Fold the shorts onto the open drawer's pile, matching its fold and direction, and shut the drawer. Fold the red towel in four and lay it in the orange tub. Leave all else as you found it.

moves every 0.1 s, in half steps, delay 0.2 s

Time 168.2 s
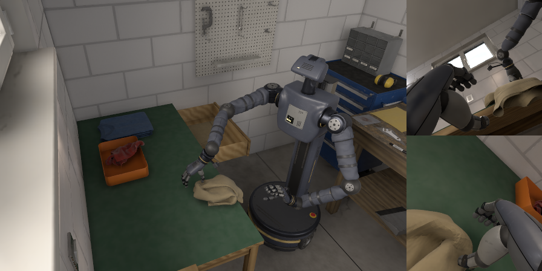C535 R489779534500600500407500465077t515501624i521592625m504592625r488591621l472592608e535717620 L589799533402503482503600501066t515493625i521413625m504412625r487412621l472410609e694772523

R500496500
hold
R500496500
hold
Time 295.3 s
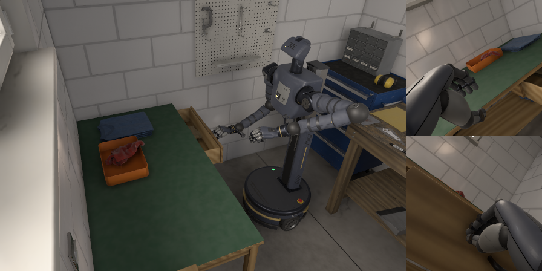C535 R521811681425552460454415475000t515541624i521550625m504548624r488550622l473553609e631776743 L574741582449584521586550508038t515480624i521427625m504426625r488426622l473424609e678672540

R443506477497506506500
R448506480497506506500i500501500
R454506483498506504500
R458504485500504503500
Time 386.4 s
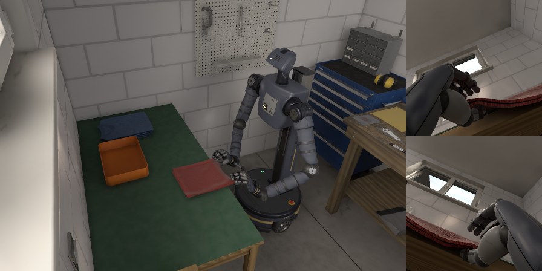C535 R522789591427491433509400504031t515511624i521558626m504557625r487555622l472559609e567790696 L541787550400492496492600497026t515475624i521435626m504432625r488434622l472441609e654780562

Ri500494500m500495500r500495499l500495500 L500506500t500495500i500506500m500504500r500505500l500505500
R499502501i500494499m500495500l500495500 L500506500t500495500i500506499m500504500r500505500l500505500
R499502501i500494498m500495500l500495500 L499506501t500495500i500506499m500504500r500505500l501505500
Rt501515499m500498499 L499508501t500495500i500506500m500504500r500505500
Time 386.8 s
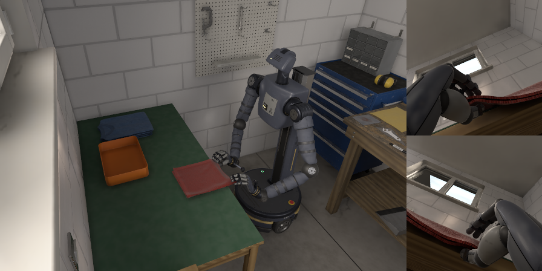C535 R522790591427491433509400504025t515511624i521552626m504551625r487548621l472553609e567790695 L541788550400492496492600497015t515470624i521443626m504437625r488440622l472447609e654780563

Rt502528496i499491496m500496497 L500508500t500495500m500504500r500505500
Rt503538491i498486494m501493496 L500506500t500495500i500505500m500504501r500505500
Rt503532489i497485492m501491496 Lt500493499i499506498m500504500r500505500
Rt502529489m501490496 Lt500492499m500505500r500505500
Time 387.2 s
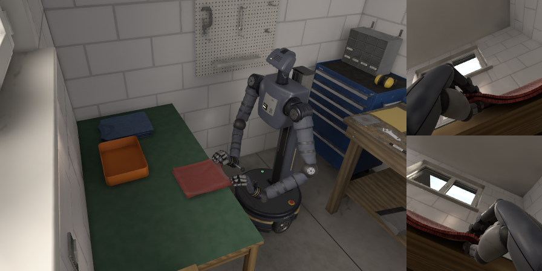C535 R522790591427491433509400504005t516527623i521545624m504548624r487547621l472549609e567790695 L541790550400492496492600497007t515466625i522447626m504442625r488446622l473451609e653780563

Rt502530489 Lt500496499i499503499m500506500r500505500
Lm500505500
Ri497484492 Lm500506499
Lt500493498i500503499m500502499
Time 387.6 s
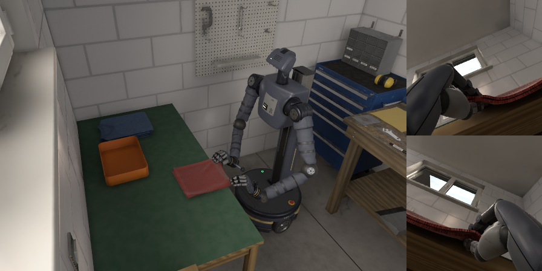C535 R522790591426491433509400504002t517530623i522546624m505547625r487547621l472549609e567790695 L541790550400492496492600497004t515467626i521449626m504447626r488452622l473451609e653781563

Rt502529489 Lt502481495i499509497m501504498
Rt502530488 Lt503469488i499516493m501506496
Lt504462483i498520491m501509495
R500492500e496490501 L500492500e497488497
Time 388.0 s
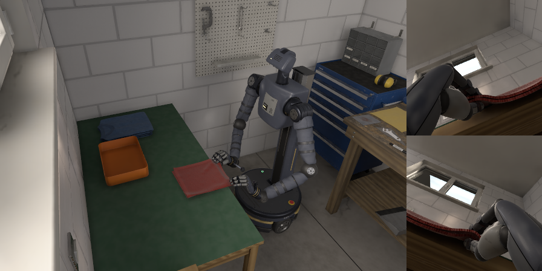C535 R522790591426491433509400504002t516530624i521547624m505547625r487547621l472549609e567790695 L541790550400492496492600497002t515466625i521449626m504449626r488453622l473451609e653781563

R500476500e496474501 L500478500t506463483e497474497
R500460500e499462501 L500460500e499460499
R501448501e501458504 L500448500e501456499
R501446501e500458506 L500446500e503454497
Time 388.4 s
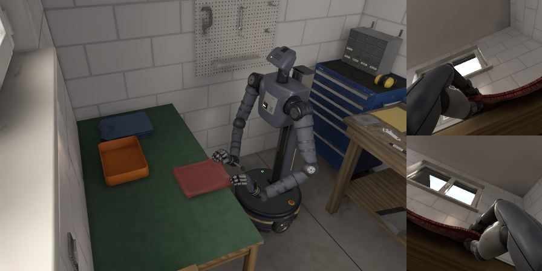C535 R522787591426491433509400504002t516530624i521547624m505547625r487547621l472549609e567787696 L541787550400492496492600497001t515465625i521449626m504449625r488453622l473451609e653778563

R500452500e500458503 L500452500e501456499
R500458500e500458500 L500458500e500458500
R500458500e500458500 L500458500e499458501
R500460500e500458500 L501460501e497458500
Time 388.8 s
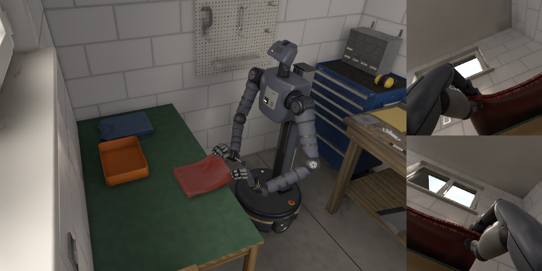C535 R522776591426491433509400504002t516530624i521547624m505547625r487547621l472549609e567778696 L541776550400492496492600497001t515465625i521449626m504449625r488453622l473451609e653769562

R500466500e500458497 L501466501e496460501
R501476499e500464494 L500478500e493468504
Le493486504
R500500500 L500498500
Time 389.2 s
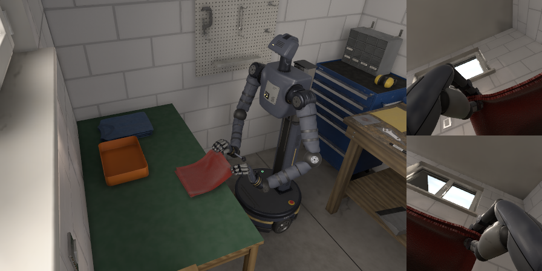C535 R522768591427491433509400504002t516530624i521547624m505547625r487547621l472549609e567769696 L541768550400492496492600497001t515465625i521449626m504449625r488453622l473451609e653760563

hold
hold
hold
hold
hold
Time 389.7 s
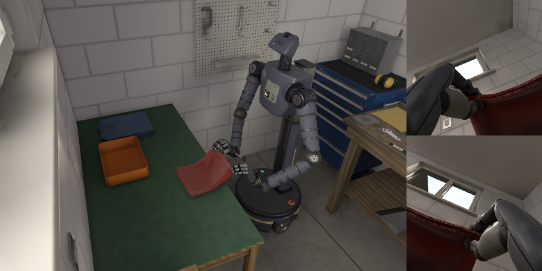C535 R522768591427491433509400504002t516530624i521547624m505547625r487547621l472549609e567767695 L541768550400492496492600497001t515465625i521449626m504449625r488453622l473451609e652758563

hold
Re516506502
Re533510500
Re543510496
Re543508493
Re541508491
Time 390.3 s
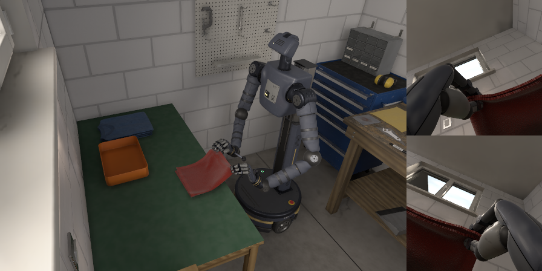C535 R521768591426491433509400504002t516530624i521547624m505547625r487547621l472549609e570768695 L541768550400492496492600497001t515465625i521449626m504449625r488453622l473451609e653758563

R500498500e534506493
R500496500501498499500e518502499 L500496500
R497494500502496496500 L499494499501500499500
R494490500503494494500 L496490498502500496500
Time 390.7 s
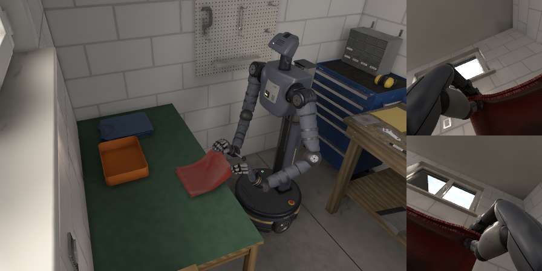C535 R522768591427491433508400504002t516530624i521547624m505547625r487547621l472549609e578770693 L541768550400492496492600497001t515465625i521449626m504449625r488453622l473451609e653758563

R492488500504492493500 L493488498503500492500
R492484500506490492500 L493482496505500490500
R490480498506488492500 L492480494503500489500
R489474497506486489500 L489476494505500487500
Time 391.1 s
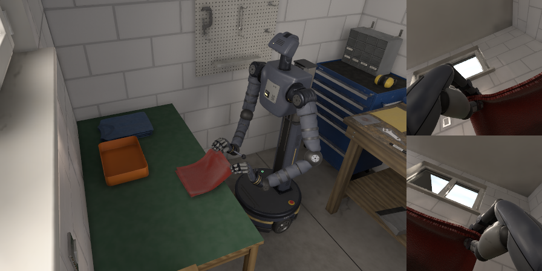C535 R521766590429496430505400501002t516530624i521547624m505547625r487547621l472549609e578770696 L540766550400495496495600498001t515465625i521449626m504449625r488453622l473451609e654757562

R486472497507484487500 L487472495506500486500
R484470498509484486500 L487468495505502485500
R483466499510482485500 L486466494505502485500
R483462497510480485500 L483464494506500483500
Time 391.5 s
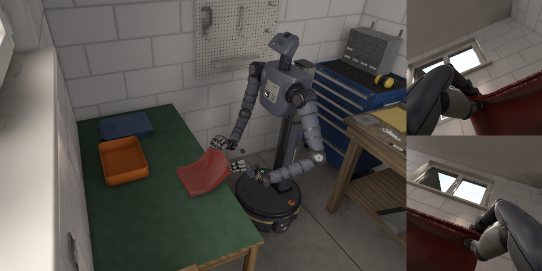C535 R518762589437505423497400497002t516530624i521547624m505546625r487547621l472549609e576770701 L538762548400504496504600502001t515465625i521449626m504449625r488453622l473451609e657754559

R480462497509480483500 L483462494506500483500
R479462498509480483500 L483462494508500482500
R482460498512482483500 L483460494508500482500
R480460497513482485500 L485460495506500483500
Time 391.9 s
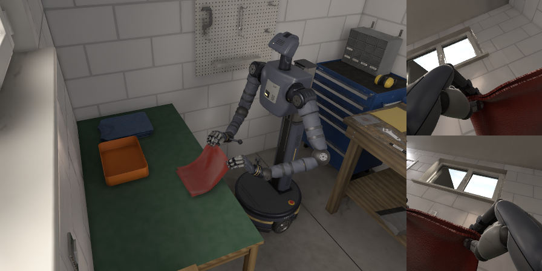C535 R515755588449517416486402488002t516530624i521547624m505546625r487547621l472549609e570769706 L534755547401517497517598506001t515465625i521449626m504449625r488454622l473451609e660750556

R480458497512484486500 L483458494505502482500
R479456495512490489500 L480458494505502482500
R480456494514496489500 L480454494503500483500
R479454492514496489500 L480452494503500483500
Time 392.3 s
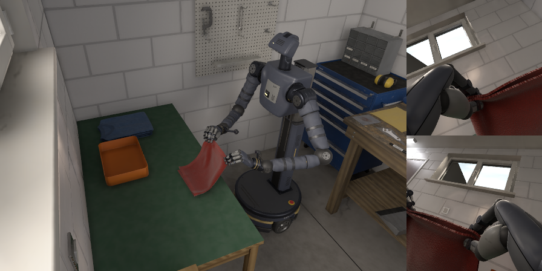C535 R511747587463530412478405477002t516529624i521546624m505546625r487547621l472549609e563767708 L531747546405530499530595510001t515465625i521449626m504449625r488454622l473451609e662747553

R479452495514496492500 L479452492503502483500
R476450495514496492500 L478452494503502483500
R476452495514498489500 L476450495503500483500
R477450496514498489500 L477450496503500483500e451526516
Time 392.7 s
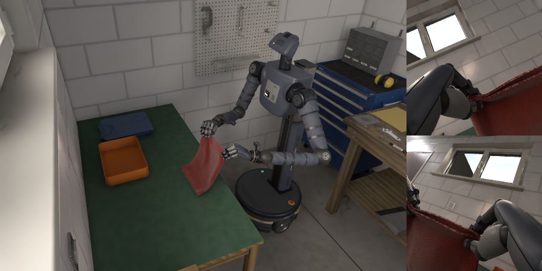C535 R507737586469541414472410467002t516529624i521546624m505546625r487547621l472549609e564767700 L526738545409542501542590513001t514465625i521450626m504450625r488454622l473451609e658747552

R479450498516496491500e469478464 L479450498503502483500e447518508
R479450501516496491500e463476466 L482450501503502483500e448506497
R481452504514498492500 L483450502503500483500e451496489
R486452505514498492500 L486452505503500483500
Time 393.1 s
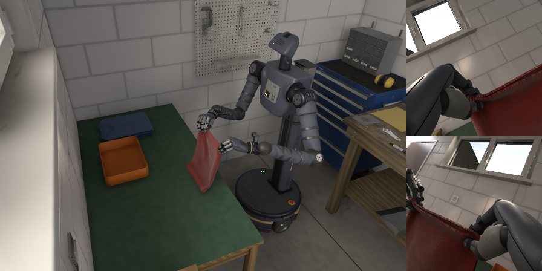C535 R503727585475552419467416457002t516529624i521546624m505546625r487547621l472549609e561764691 L522727544415553503553584514001t514465625i521450626m504450625r488454622l473451609e649751554

R487450510514500492500 L488452508502502484500
R487450515513504493500 L487450515502502487500
R487450521511508495500 L484450521502502487500
R482450528511508495500 L482450528502504487500
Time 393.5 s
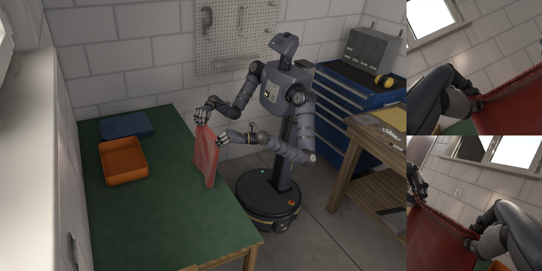C535 R499718586479562425462424448002t516529624i521546624m505546625r487547621l472549609e554758684 L519718545422563505562576516000t514465625i521450626m504450625r488454622l473451609e638749551

R478450532513508496500 L481452532500504489500
R478454535513508496500 L476454536500504489500
R478460538511508495500 L476458539500502489500
R478464540510508496500 L476464539500502489500
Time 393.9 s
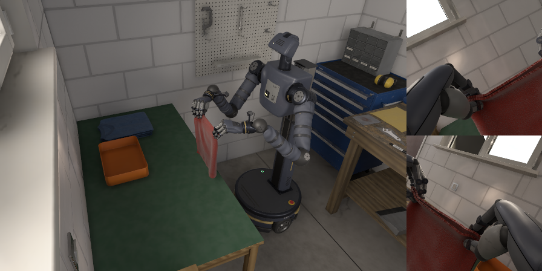C535 R496708592478569432456430443002t516529624i521546624m505546625r487547621l472549609e547752680 L515707551428569507569570515000t514465625i521450626m504450625r488454622l473451609e627743547

R476468542509508497500 L476470542500504489500
R476472545509510497500 L476472545500504492500
R477478549507510496500e464478529 L477476549499502493500
R479480550506510497500e455476554 L477478552499502496500
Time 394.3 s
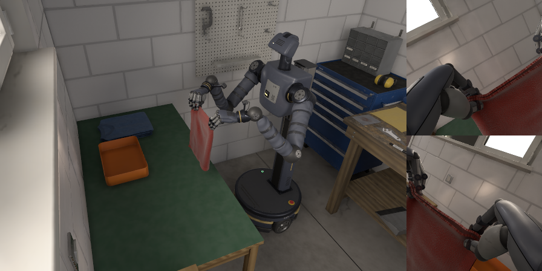C535 R491700600476575438451436441002t516529624i521546624m505546625r487547621l472549609e540746681 L510700559434575509575564514000t514465625i521450626m504450625r488454622l473451609e614737546

R479480553504508499500e450472566 L479480553499504496500
R479484553504508499500e456474567 L479484553499504496500
R482486550504508499500e467478556 L482488550499502496500
R485490545504506499500e479484539 L482490545499502496500
